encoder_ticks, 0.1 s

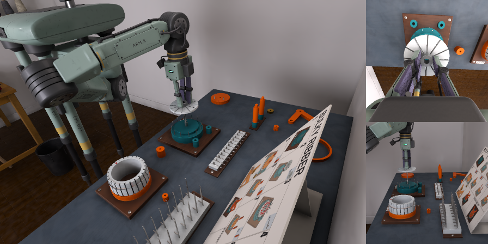R joints 59 115 -62 123 126 -98 71, 549 71 162, 0 0 -100, 4 -100 0, 25. Torso joints 578. Base. Camera 983 -438 516, -55 62 -55, 79 60 -11
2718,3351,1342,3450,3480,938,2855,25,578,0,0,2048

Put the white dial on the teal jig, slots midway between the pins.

2718,3342,1328,3466,3466,950,2860,14,578,0,0,2048
